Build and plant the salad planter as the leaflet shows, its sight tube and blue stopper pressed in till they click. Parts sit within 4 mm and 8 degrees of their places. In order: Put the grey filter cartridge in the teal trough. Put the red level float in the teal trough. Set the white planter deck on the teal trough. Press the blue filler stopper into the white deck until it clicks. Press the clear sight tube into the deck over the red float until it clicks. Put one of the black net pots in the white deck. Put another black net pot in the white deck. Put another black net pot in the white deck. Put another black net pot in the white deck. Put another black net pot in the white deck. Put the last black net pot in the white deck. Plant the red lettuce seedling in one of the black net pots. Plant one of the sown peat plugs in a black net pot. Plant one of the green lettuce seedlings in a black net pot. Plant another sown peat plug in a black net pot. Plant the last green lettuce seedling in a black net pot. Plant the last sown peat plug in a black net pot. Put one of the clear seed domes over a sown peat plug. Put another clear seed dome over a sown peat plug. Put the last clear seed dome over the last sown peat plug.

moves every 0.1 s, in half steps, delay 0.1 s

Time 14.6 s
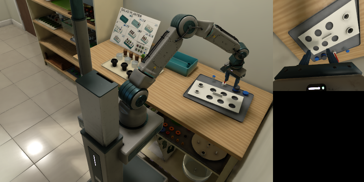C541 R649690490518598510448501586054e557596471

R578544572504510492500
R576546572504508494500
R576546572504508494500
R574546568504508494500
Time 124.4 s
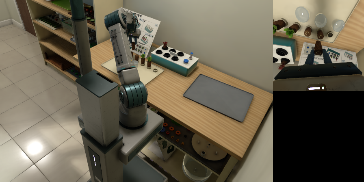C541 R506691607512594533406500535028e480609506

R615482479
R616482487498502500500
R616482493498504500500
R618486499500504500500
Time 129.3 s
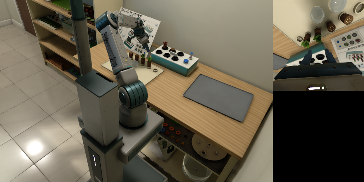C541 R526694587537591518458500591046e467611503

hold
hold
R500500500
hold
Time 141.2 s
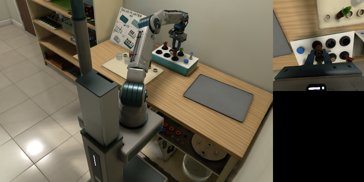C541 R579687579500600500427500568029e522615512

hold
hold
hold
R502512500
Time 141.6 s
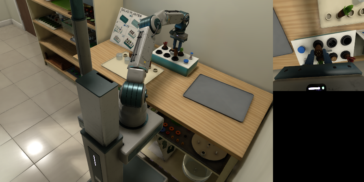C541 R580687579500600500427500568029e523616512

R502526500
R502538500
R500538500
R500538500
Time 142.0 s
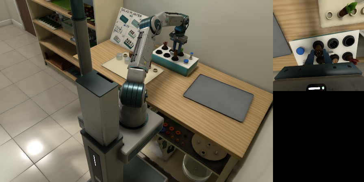C541 R580692579500600500427500568029e524617513

R500538500
R500538500
R500536500
R500526498
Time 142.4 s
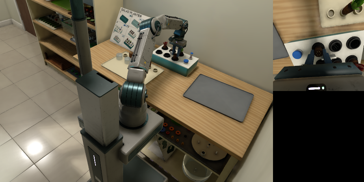C541 R580700579500600500427500568029e524619514

R500516498500500498510
R500506500
hold
hold
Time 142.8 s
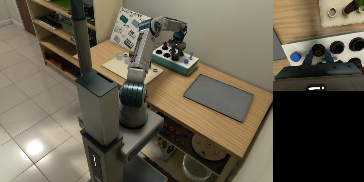C541 R580703579501600500427500568039e524621515

hold
hold
R494474500
R486450498502500500508
R456442495508498494500
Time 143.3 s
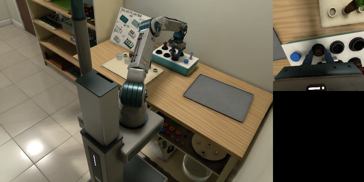C541 R580702579501600500427500568039e523620515

R426458492512498490500e417430470
R400472493516498484500
R396482493521500481500
R396492493523500479500
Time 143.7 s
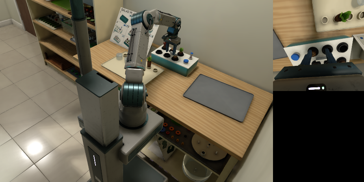C541 R567692578507599508426499567047e510607509

R396500491523500479500
R396512493521498479500
R402518493519498483500
R420520494514500486500
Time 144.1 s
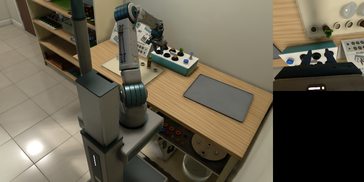C541 R546692577521595524426500567047e490596498

R440518494508500492500
R468512497
hold
R500500500500500500500
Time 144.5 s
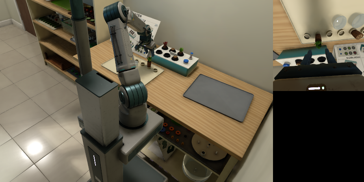C541 R533696576527591530425500567047e480595494

hold
hold
R500520500
R500540502
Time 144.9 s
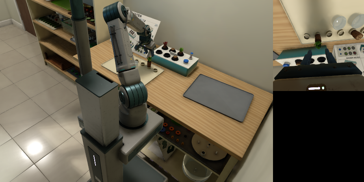C541 R533696576527591530425500567047e479595494

R500552500
R500548500
R500546498
R500546500
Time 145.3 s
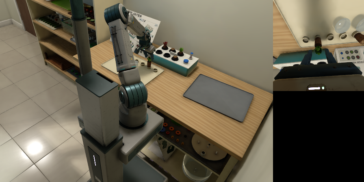C541 R533704576527591530425500567047e480598498

R500538500
R500526500
R500510500
hold
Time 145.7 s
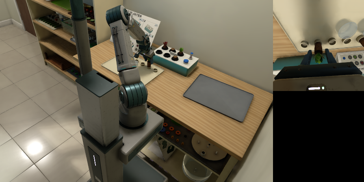C541 R533712576527591530425500567047e481601501

hold
R500500498500500500478
hold
R500500500
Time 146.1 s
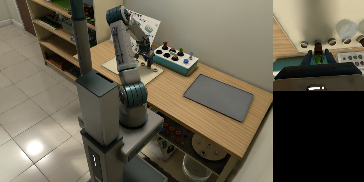C541 R533713576527591530425500567034e482602501

hold
hold
R500500500500500500495
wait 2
R504470502500500500504
R512438504e493480478
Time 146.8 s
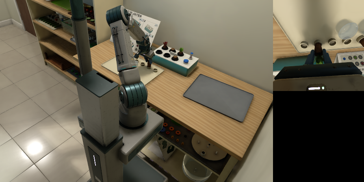C541 R533712576527591530425500567028e482602501

R536416513
R559416524
R581420534
R587426537
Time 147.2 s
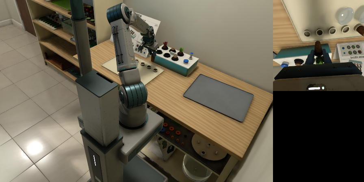C541 R541696580527591530425500567028e483598498

R595444539
R597464541
R587484537
R565494528502500500500
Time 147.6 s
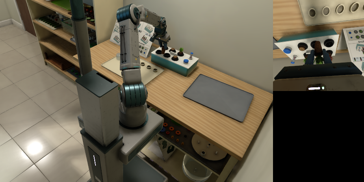C541 R560686587527592530426500567028e495599502

R536498515
hold
hold
hold
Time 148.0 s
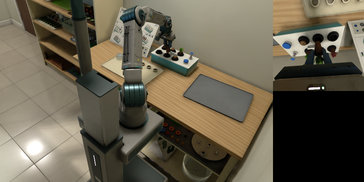C541 R567686590527591530426500567028e501603505

R500500500
hold
R498506500506500496500
R496512498512500494500
R494514496516500492500
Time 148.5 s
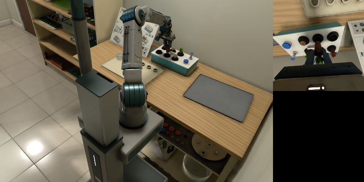C541 R566686590527591531426500567028e501602505

R496514494514500492500
R498522496510500494500
R498532498
R500538498e498516514
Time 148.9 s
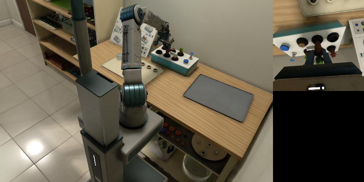C541 R565690589532586540425497566028e499600503

R500538500e498518516
R500536500e502516514
R500536498e508512512
R502528498e508510508
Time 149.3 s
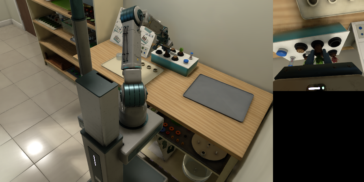C541 R565696589532586540425497566028e499603505

R500518500500500500510e504506506
Re502504502
R500502500
hold
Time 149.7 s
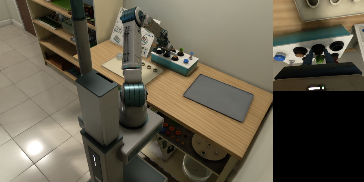C541 R565701589532586540425497567038e500604507

hold
hold
hold
R500466500
R498436500
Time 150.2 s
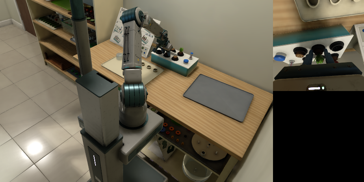C541 R566702589532586540425497567038e500604507

R486416504500500500500
R466430507496500502505
R431458518492500506500
R401488525488498510500
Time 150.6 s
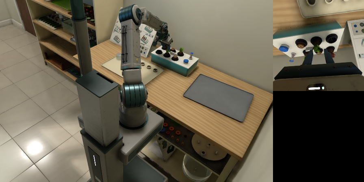C541 R563688590532586540425497567040e496600502

R383510531484496512500
R383518529482496511500
R383526527480496513500
R383532527480496515500
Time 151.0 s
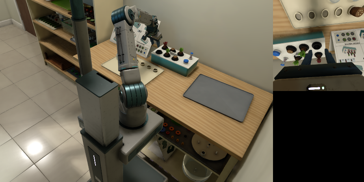C541 R541688595525592531424498565043e487603504

R385540529480496515500e469550531
R387544527482498513500
R391548527484498512500
R395550525488498512500
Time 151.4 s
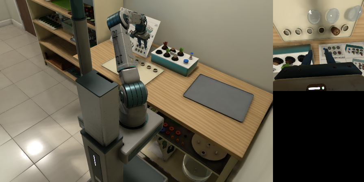C541 R518695601515597518423500564043e481613510

R415544522490498508500
R438534516494498506500
R466518509
hold
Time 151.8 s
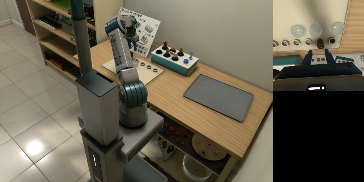C541 R500704605510599511422501563043e477623515

hold
hold
hold
R502520498
R502538498
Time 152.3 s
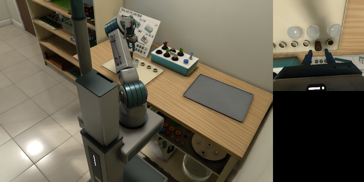C541 R499705605509599511422500563043e477624515

R500544498
R500532500
R500516500
hold
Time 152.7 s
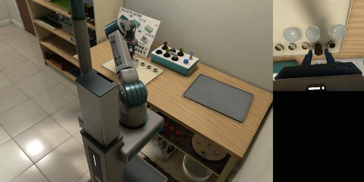C541 R499712605509599511422500563043e477626517

hold
R500500498500500500482
hold
hold
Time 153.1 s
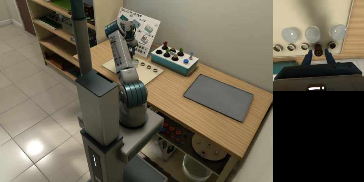C541 R499713605509599511422500563031e477627517

R500500500500500500494
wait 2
R502472500
R510446498
R534428497
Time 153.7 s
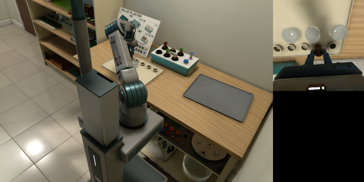C541 R499712605509599511422500563029e477626517

R562432494500498500500e530470493
R584438494e540474495
R592444493e546478499
R596450493500498500500e552482501
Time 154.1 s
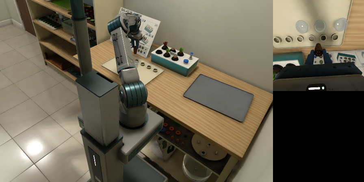C541 R509698604509599511422500562029e482620515

R598458493
R602466493500498500500
R604470491500498500500
R604480491500496500500
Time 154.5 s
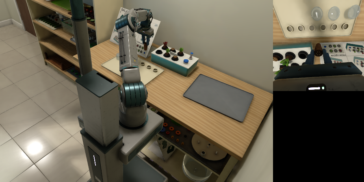C541 R529689603508599511421500561029e493617515

R598486493
R582494494
R562498494
R534500497
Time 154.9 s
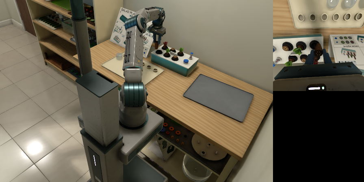C541 R549686601508599511420500560029e505618516

hold
hold
hold
hold
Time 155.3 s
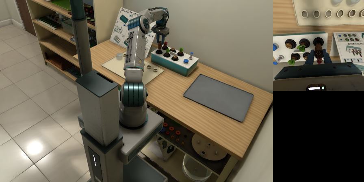C541 R553686601508599511420500560029e508619516

R500514500
R500528500
R500538498
R500538498
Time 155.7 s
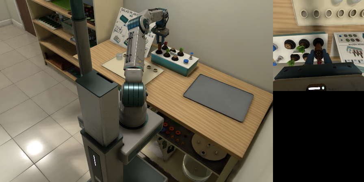C541 R553689601508599511420500560029e508619517

R500536500
R500538500
R500536500
R500536498e490514508
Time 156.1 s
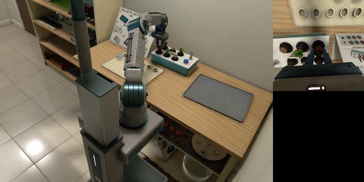C541 R553697601508599511420500560029e508621518

R500528500
R502518500500500498510
R502506500
hold
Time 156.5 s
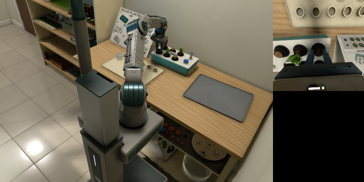C541 R553702601509599511420500560034e506624519

hold
hold
hold
R494474500
R482450501500500500526
